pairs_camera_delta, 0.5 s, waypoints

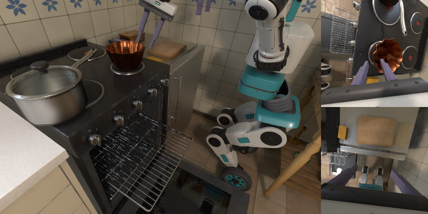R 235 -529 889, -3 78 63, 53 -52 67, 128. L -63 -268 666, -39 66 64, -89 -44 -9, 46. Camera 1246, 3 -78 -63

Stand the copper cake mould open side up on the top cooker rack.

R: position x=+0 y=+0 z=+0 | L: position x=-23 y=+40 z=+38 rotation rx=+0.1 ry=+0.0 rz=+0.0
